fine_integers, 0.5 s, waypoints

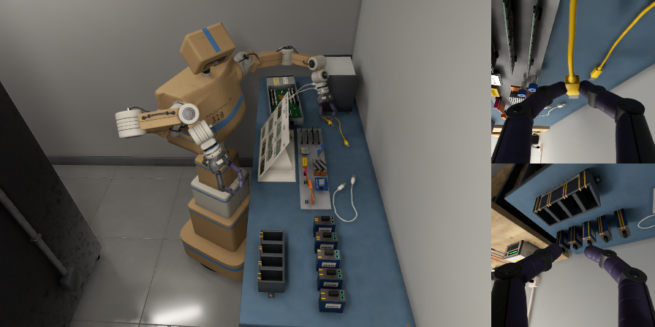R 432 -417 325, 56 -5 -83, 9 100 0, 25, tips 0 -21 146, 0 21 146. L 482 389 99, 45 -36 -82, 62 78 0, 11, tips 0 14 146, 0 -14 146. Base. Camera 940 -1086 1248, -41 59 -69, 85 52 -6
43226,-41716,32454,1144,25409,-395,2537,0,-2116,14593,0,2081,14649,48232,38930,9909,8414,24070,-2650,1067,0,1354,14562,0,-1373,14618,0,0,0

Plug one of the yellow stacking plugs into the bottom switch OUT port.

43180,-41718,32463,1149,25402,-395,2507,0,-2099,14589,0,2111,14697,38571,45386,12504,4142,25372,-1357,0,0,-504,13716,0,1393,13109,-5,1,3
